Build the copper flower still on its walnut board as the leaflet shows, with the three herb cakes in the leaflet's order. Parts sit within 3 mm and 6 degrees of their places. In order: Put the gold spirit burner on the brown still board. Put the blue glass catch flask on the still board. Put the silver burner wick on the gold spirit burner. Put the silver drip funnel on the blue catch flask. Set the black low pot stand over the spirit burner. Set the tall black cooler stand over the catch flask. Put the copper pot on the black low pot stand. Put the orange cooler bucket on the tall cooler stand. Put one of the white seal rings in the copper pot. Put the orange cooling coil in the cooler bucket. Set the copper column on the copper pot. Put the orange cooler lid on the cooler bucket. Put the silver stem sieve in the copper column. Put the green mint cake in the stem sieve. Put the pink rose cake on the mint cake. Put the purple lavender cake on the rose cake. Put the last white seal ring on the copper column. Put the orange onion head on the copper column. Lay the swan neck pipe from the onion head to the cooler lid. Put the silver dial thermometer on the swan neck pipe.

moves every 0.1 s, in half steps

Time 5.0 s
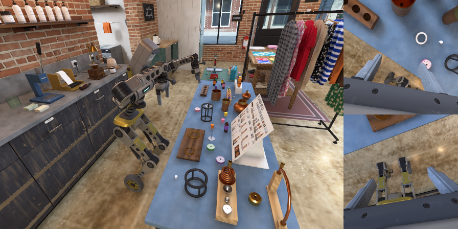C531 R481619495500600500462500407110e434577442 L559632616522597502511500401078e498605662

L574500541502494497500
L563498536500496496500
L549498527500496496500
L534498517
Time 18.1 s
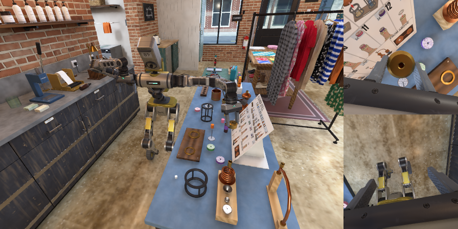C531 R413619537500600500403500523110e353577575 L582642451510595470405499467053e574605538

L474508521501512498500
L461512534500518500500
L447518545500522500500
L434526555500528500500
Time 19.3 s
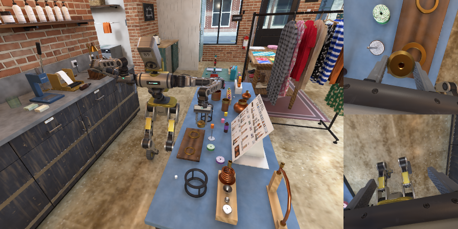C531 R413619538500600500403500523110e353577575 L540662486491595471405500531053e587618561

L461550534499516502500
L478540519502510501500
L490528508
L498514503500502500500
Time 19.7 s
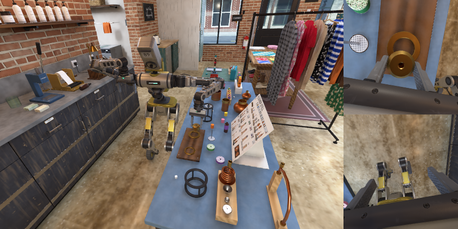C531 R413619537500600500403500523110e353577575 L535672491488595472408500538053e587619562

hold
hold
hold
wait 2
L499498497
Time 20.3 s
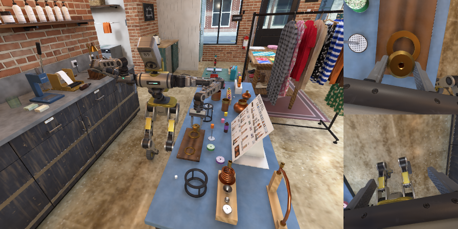C531 R413619538500600500403500523110e353577575 L535672491488595471408500539053e587619563

hold
hold
hold
L495500490
L489500481
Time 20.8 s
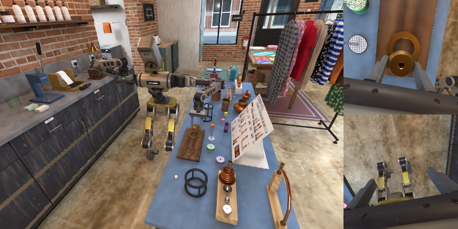C531 R413619538500600500403500523110e353577575 L534672490488595471408500539053e587618561

L484504473
L482508469497500501500
L488516478
L497522491
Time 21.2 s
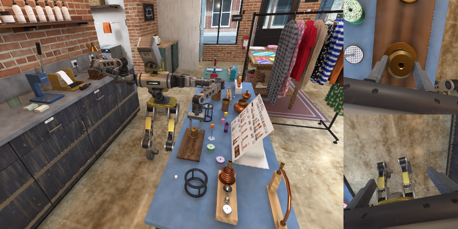C531 R413619537500600500403500523110e353577575 L531674484488595471408500539053e585617555

L499522497
L500518500
L500514500
L500510500
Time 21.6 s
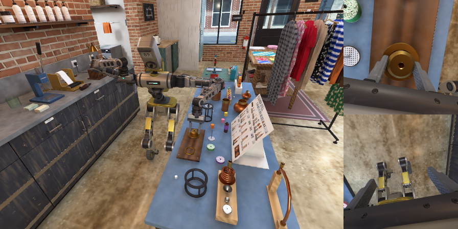C531 R413619538500600500403500523110e353577575 L531678484488595470408500539053e584617554

L500506500
hold
hold
L500500500500500500517
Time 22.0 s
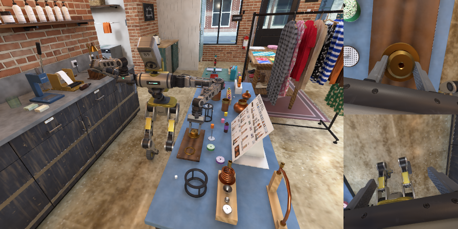C531 R413619538500600500403500523110e353577575 L531679484488595470408500539053e584617554

L501498498
hold
hold
hold
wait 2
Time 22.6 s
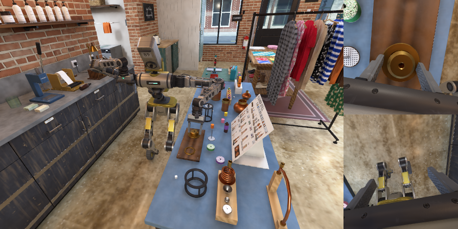C531 R413619538500600500403500523110e353577575 L531679484488595470408500539070e584617554

L500486500
L502470504
L514460511500496500500
L533460523500492500500
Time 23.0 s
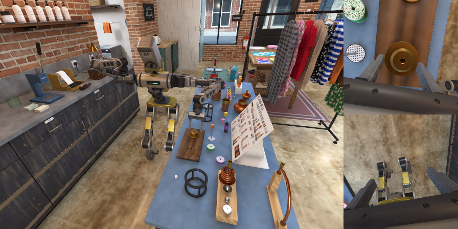C531 R413619537500600500403500523110e353577575 L533672485488595470407500537070e585617556

L556464539503488499500
L576472552503484499503
L587476556503480499500
L591478559503480499500
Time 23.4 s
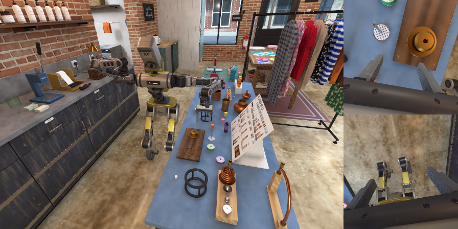C531 R413619538500600500403500523110e353577575 L550666497492595470403500524073e589621573

L592478557503480499500e501530584
L591480554503480499500
L594482554504480498500
L594482554504478498500
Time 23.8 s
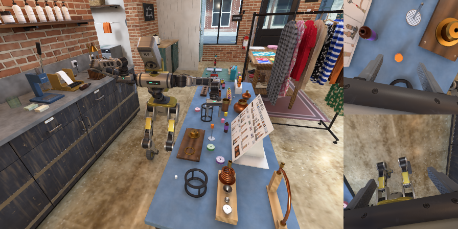C531 R413619538500600500403500523110e353577575 L571661509497596471400500509073e588626591

L595482552504478500500e489514550
L596482550504478500500e489514543
L597484549503478499500e489512536
L599486545504476498500
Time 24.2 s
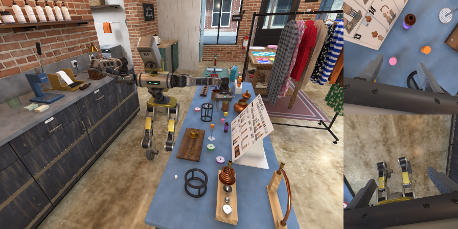C531 R413619538500600500403500523110e353577575 L592657521501596473400499492073e586629602

L599488542503476499500
L600488541503476499500e497498512
L602490537503476499500e502494497
L605494532504474500500e506488487
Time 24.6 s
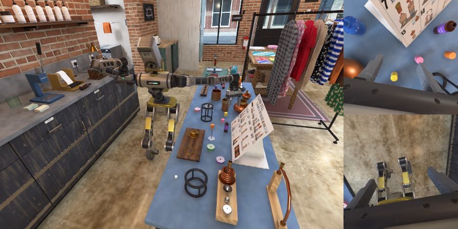C531 R413619538500600500403500523110e353577575 L615655530505597476404499473073e585629605

L607498526506474499500e508484481
L607502519504474498500e512484467
L605508506503474499500
L603516492503474499500
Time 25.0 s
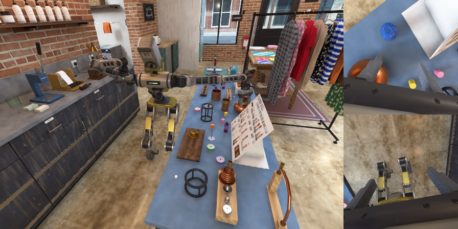C531 R413619538500600500403500523110e353577575 L638656533509598480411499455073e587625597

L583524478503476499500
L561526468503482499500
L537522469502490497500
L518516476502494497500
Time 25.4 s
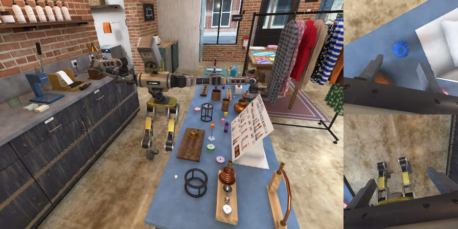C531 R413619537500600500403500523110e353577575 L650661528510598484417500445073e589621583

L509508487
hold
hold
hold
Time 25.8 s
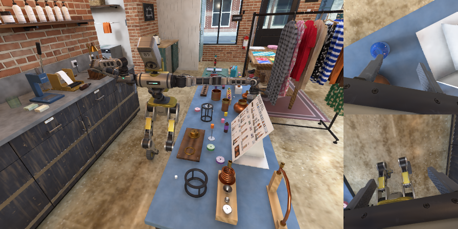C531 R413619538500600500403500523110e353577575 L650662527511598484417500444073e589620581

hold
L506500506498498499500
L514500516497494498500
L523500527495490497500
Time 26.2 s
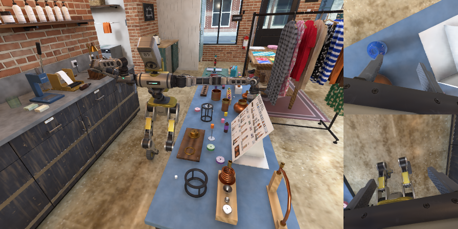C531 R413619538500600500403500523110e353577575 L652662529513598483419500442073e589621582

L530500534493486496500
L530500534493486496500e498508518
L529500533493488496500e497512515
L521498523496492495500
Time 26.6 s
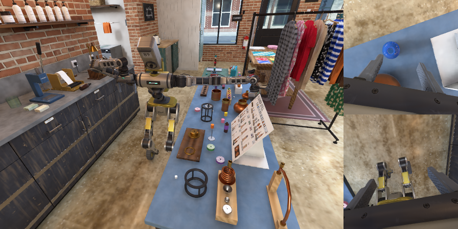C531 R413619538500600500403500523110e353577575 L659662536518596479425500434073e589622586

L514500516498494496500
hold
hold
hold
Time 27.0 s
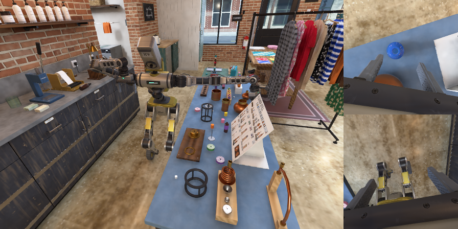C531 R413619538500600500403500523110e353577575 L660662538519596479426500433073e589622587

L508504505
L520512510
L520528506
L517542499
